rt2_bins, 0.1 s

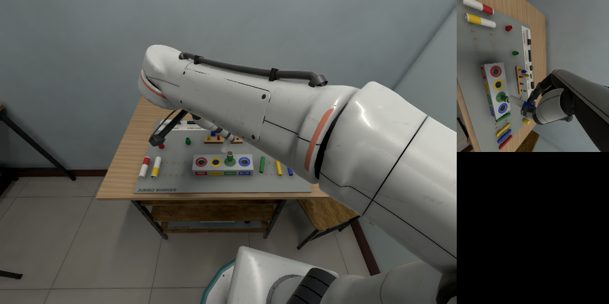R 425 283 1015, 23 -61 -76, 75 60 -26, 0, tips 34 51 178, 29 87 178, 8 51 103, -13 47 96, -28 48 88. Camera 14 177 1435, 61 16 -77, 26 -97 0

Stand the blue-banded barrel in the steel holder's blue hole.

0 130 118 129 122 118 118 255 128 128 128 128 128 128 128 128 128 128 128 128 128 128 128
